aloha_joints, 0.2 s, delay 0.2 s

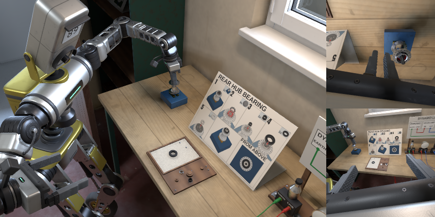R joints 16 65 47 103 -50 97 -32, 321 -373 441, 47 84 -26, 88 -46 10, 110. L joints 94 87 -88 117 -93 89 -118, 372 402 174, 14 3 -99, -53 85 -5, 15. Torso joints 416. Base. Camera 664 -742 1019, -22 73 -65, 96 29 0
[1.646, 1.525, -1.540, 2.038, -1.617, 1.557, -2.065, 0.13, 0.276, 1.126, 0.829, 1.791, -0.871, 1.694, -0.557, 1.00, 0.416, 0.000, 0.000, 0.000]

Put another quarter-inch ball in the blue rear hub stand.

[1.660, 1.279, -1.681, 2.124, -1.800, 1.413, -1.760, 0.13, 0.274, 1.122, 0.831, 1.793, -0.873, 1.696, -0.558, 1.00, 0.417, 0.000, 0.000, 0.000]
